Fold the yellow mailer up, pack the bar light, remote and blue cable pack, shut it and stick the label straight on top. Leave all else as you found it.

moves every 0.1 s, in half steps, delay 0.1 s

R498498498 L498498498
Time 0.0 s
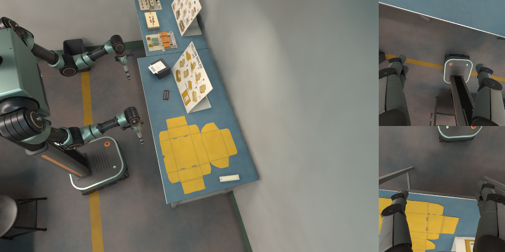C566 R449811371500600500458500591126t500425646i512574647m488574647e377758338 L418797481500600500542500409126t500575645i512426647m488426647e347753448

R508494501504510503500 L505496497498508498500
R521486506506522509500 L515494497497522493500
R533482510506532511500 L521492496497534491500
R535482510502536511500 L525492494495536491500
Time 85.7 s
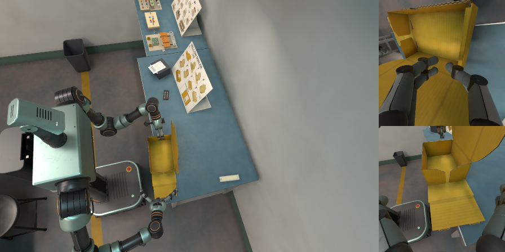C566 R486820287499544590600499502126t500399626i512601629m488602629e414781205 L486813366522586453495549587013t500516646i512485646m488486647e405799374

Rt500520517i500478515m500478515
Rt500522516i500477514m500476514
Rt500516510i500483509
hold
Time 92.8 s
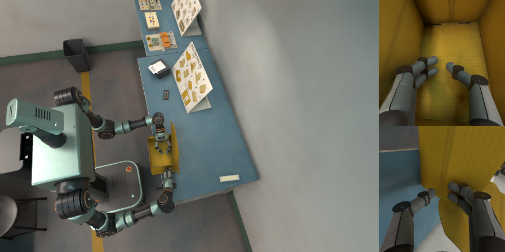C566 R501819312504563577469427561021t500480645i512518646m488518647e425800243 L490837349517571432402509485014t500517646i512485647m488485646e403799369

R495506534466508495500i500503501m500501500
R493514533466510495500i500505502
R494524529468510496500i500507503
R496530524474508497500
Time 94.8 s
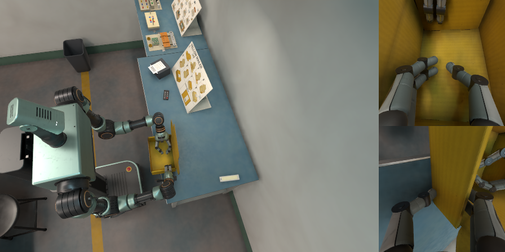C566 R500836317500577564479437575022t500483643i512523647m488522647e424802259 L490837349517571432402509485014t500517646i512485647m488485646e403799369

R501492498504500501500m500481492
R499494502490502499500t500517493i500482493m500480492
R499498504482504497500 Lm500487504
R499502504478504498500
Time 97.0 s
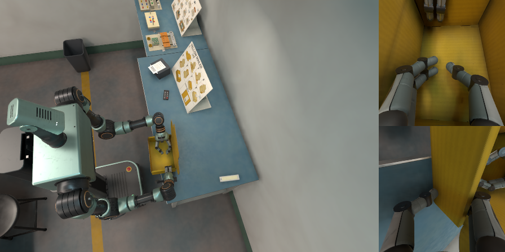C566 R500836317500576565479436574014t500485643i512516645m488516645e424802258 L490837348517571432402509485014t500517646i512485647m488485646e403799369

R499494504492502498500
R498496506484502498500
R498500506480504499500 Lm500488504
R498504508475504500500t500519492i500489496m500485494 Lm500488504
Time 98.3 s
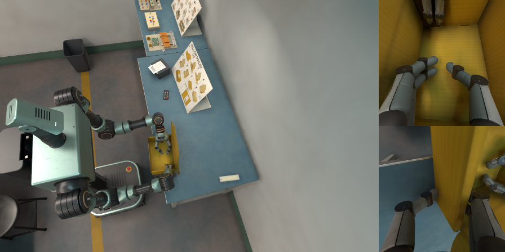C566 R501837317504588547481455587011t500486643i512515644m488515644e423801271 L490837348517571432402509485015t500517646i512485647m488484646e403799369

R498496499520496501500 Lm500489504
R498494499525494500500
R498490499529496501500
R498488499528496503500t500519491i500491497m500487494
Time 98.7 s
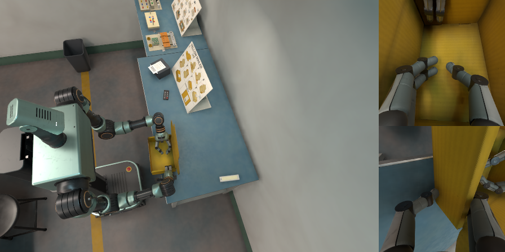C566 R501836316502581559479442579008t500487643i512512644m488512644e424802262 L490837348517571432402509485015t500517646i512485647m488485646e403799369

R498488499522498502500
R499490502514498502500
R499492502502500501500 Lm500488504
R499496504492502500500i500492498m500488496
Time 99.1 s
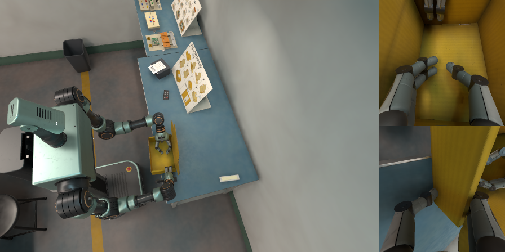C566 R501836316501579562479440577009t500486643i512512644m488511644e424802260 L490837348517571432402509485015t500517646i512485647m488484647e403799369

R498500506486502498500
R498502508484502500500
R497506510480504499500t500521490i500491497m500487494 Lm500490503
R497508510478504498500t500520491
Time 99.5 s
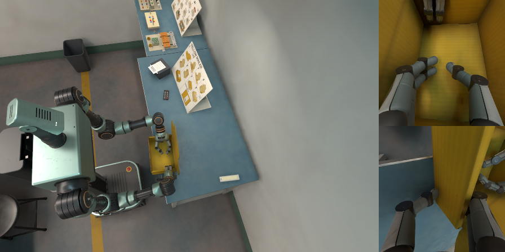C566 R501837316504586551480451585006t500488643i512511644m488511645e423801268 L490837348517571432402509485016t500517646i512485647m488483647e403799369

R497506510485502500500
Rm500487494
Rt500518491 Lm500491503
R496506507t500519491 Lm500492503
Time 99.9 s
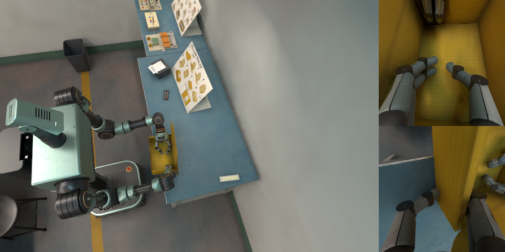C566 R501837317505589545481457588005t500488643i512511644m488511644e423801272 L490837348517571432402510485016t500517646i512485647m488483647e403799369

hold
hold
Rt500516493i500494498m500489495 L489478503m500492503
Rt500514494i500496499m500490496 L480444507497500503500m500493503
Rt500512495m500490496 L471422515m500501500
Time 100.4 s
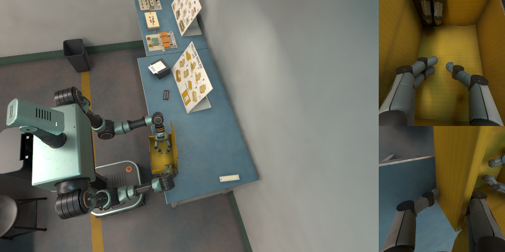C566 R501837318504589545481456588005t500490643i512513645m488512645e423801272 L488832349517571432402508484019t500517646i512485647m488477649e402800369

Rt500510496 L462424525496500501500m500507498
Rt500509496m500490496 L456432534496500501500m500507497
Ri500495498 L454436541494500500500m500505498
Rt500509496 L453438545492500500500
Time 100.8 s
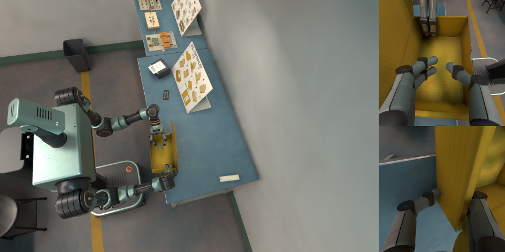C566 R501837318504589545481456588006t500490643i512513646m488513645e423801272 L480818356517569430402508484016t500517646i512485647m488483647e397801377

R500504500 L455442544494502498500t500504500i500496500m500497500
R517504505500498500500 L470462535502512492500t500512500i500488500m500488500
R539504510500496500500t500508497m500491497 L486482527511522482500t500517500i500483500m500484500
R553504512499494502500t500509497i500494498m500489496 L498496522514528477500
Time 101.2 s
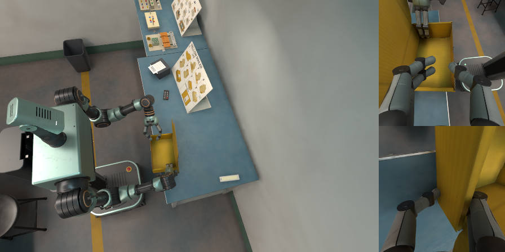C566 R504837319504589545480456588006t500490643i512513646m488513645e427800273 L474809363516569430401514491035t500527646i512475647m488474647e393800389

R557502513499494502500 L500498523514530477500
R554500515500494500500i500493498 L498496524516530477500
R552500514501494498500 L496496524516528477500
R552500514499494498500 L494496521516528477500
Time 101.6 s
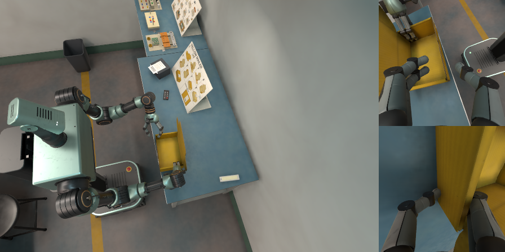C566 R516837322501589546476456587006t500491643i512514646m488513645e439796274 L474809369514574435406530514050t500534646i512467647m488468647e395799392

R548500513500494500500 L496496522516528477500
R531500508500496500500 L496496522516528477500
L496496524517528476500
L494496523517528476500
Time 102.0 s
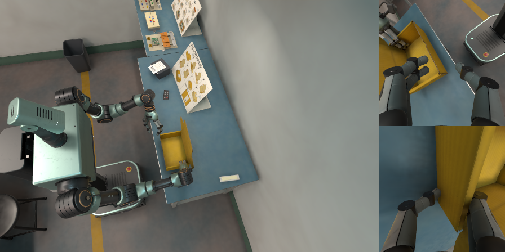C566 R523837324500589545473457586005t500491643i512514646m488513645e447793276 L473809373514579441417542536050t500534646i512467647m488468647e395799395

L494496523516528477500
L496496522516528477500
L498496522516528477500
L496496524516528477500
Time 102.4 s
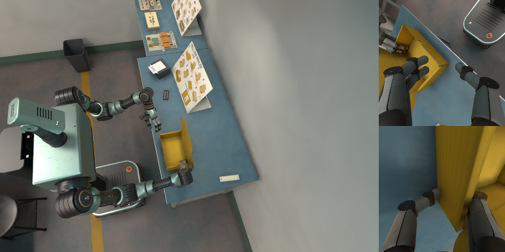C566 R523837324500589545473457586005t500491643i512514646m488513645e446793276 L473808379516583447434549557050t500534646i512467647m488468647e394798398

L494498523516528477500
L494498521517528476500
L494496521517528476500
Ri500492497m500487496 L494496521516528477500
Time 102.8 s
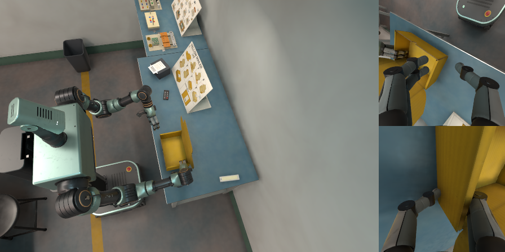C566 R523837324500589545473457586005t500491643i512514646m488513645e446793276 L472808384521586454455551574050t500534646i512467647m488468647e391797403

L494496521516528477500
L497496520516528477500
L495496519516528477500
L495496519516528477500
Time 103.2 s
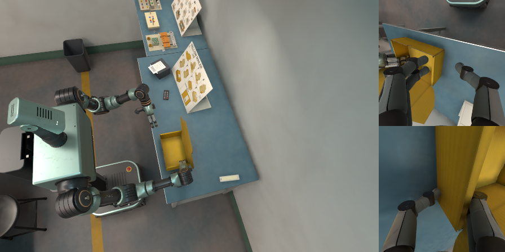C566 R523837324500589545473457586005t500490643i512513646m488513646e446793275 L471808388526588459479546586050t500534646i512467647m488467647e387795407

L495496519518526478500
L494496523522510481500
L493494527527494483500
L493492527531484484500
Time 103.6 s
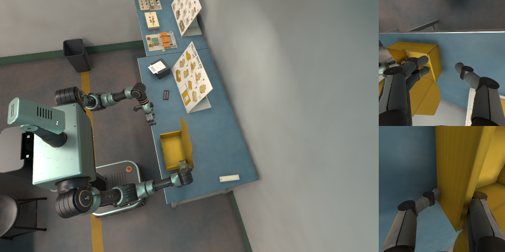C566 R523837324500589545473457586005t500490643i512513646m488513646e446793275 L471807394535589470493534594050t500534646i512467647m488467647e381794411

L493492525533482486500
L494492523533480486500
L494492521533480486500
L492492521533480486500
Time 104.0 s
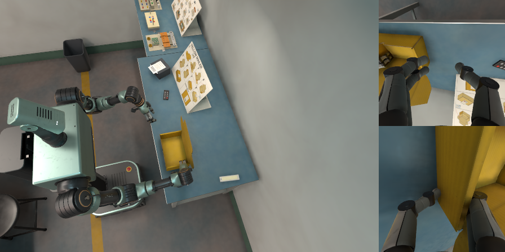C566 R523837324500589545473457586005t500490643i512513646m488513646e446793275 L470806400546589496483513598050t500534646i512467647m488467647e376797402

L493494519530482487500
L494496513521488491500
hold
hold
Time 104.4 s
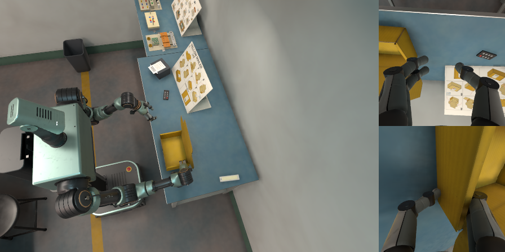C566 R523837324500589545473457586005t500490643i512513646m488513646e446793276 L469805403551585514475500597050t500534646i512467647m488467647e374801389

hold
hold
hold
Rt500508497m500487494 L501498498
hold
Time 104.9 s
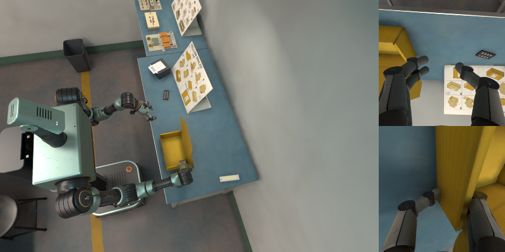C566 R523837324500589545473457586005t500490643i512513646m488513646e446793276 L469805403551585514475500597050t500534646i512467647m488467647e375801388

L501498498
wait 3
Rt500504498i500496498m500493497
Rt500501500i500499500m500499500
Rt500498500i500502500m500501500
Rt500497500i500503500m500502500
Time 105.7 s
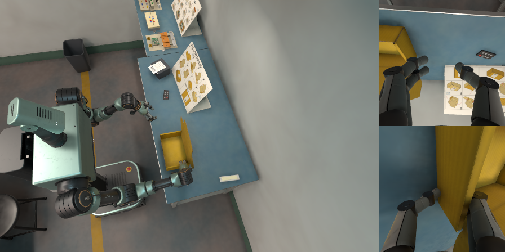C566 R523837324500589545473457586008t500490644i512515646m488514646e446793275 L470805403551585514475500597050t500534646i512467647m488467647e375801388

Rt500496500i500504500m500503500
Rt500491501i500506500m500507500
Rt500491501m500507500
Rt500493501m500504500
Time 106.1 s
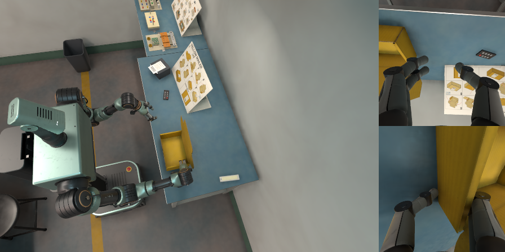C566 R522837324500589545473457586018t500484644i512519646m488519646e446793275 L470805403551585514475500597050t500534646i512467647m488467647e375801388

Rt500493502
Rt500493502
R499486498t500492502
R497460497t500492502
R494438498t500496501
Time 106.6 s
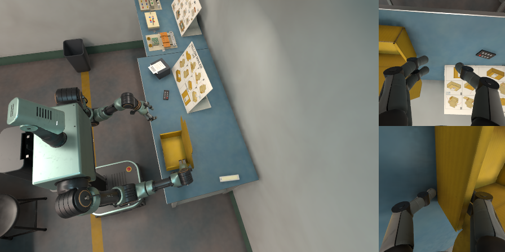C566 R522835324500589545473457586028t500476645i512521646m488522646e446793276 L470805403551585514475500597050t500534646i512467647m488467647e375801388

R492428500t500501500
R492428498t500503499
R494428498
R494446498t500502500
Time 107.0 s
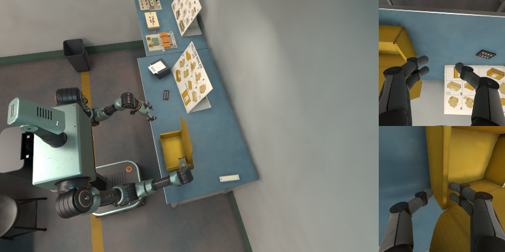C566 R521821324500589545473457586028t500476645i512522646m488522646e448792277 L470805403551585514475500597050t500534646i512467647m488467647e375801388

R496472499
R498492499
hold
hold
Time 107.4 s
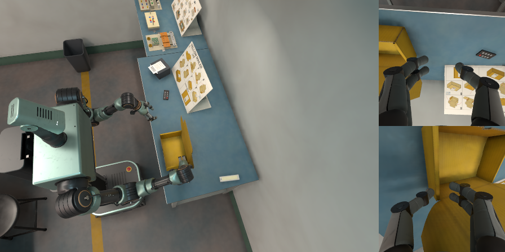C566 R521816324500589545473457586027t500477646i512522646m488522646e449791277 L470805403551585514475500597050t500534646i512467647m488467647e375801388

hold
hold
R497496497
hold
R499498498
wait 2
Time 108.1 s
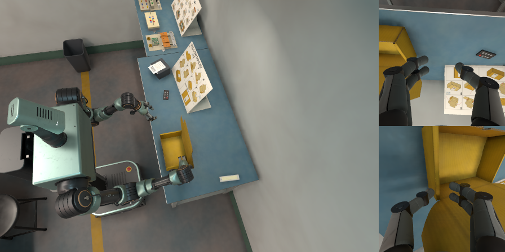C566 R521816324500589545473457586027t500477646i512522646m488522646e449791277 L470805403551585514475500597050t500534646i512467647m488467647e375801388

R498496499
R498488499e502490501 L498490499e501492502
R498474499e502474501 L498474499e501476502
R498456499e502460501 L499456498e504462501
R498444499e504452501 L499444498e510454503
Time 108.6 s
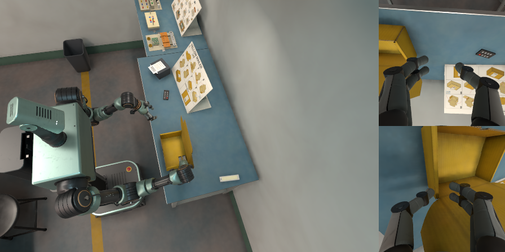C566 R521812324500589545473457586027t500477646i512522646m488522646e449787277 L470802403551585514475500597050t500534646i512467647m488467647e375797388

R499446498e504454501 L499446498e509456505
R499454498e502456499 L498452499e505458503
R498458499e502458501 L498456499e502458501
R498458499e500456500 L498458499e500456500
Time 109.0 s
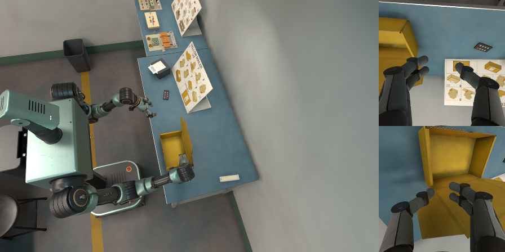C566 R521802324500589545473457586027t500477646i512522646m488522646e449778277 L470791403551585513475500597050t500534646i512467647m488467647e376788389

R496466499e498458499 L498468499e493458496
Re499472498 L498482499e493472496
hold
hold
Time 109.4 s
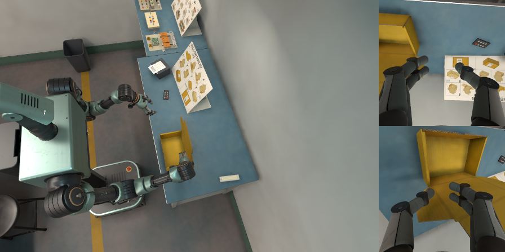C566 R521797324500589545473457586027t500477646i512522646m488522646e449772277 L470786403551585514475500597050t500534646i512467647m488467647e375782388

R500496500
hold
R500496494500502500500t500497500i500504500m500503500
R501502459496508501500t500488500i500512500m500512500
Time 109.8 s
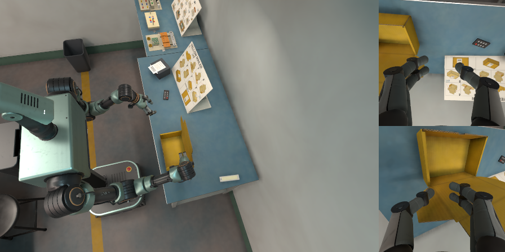C566 R521797324500589545473457586027t500477646i512522646m488522646e449772277 L470786403551585514475500597050t500534646i512467647m488467647e375782388

R504508416491516502500t500482500i500518500m500518500
R509512391489520501500
R510512387491520502500
R507512388491520502500
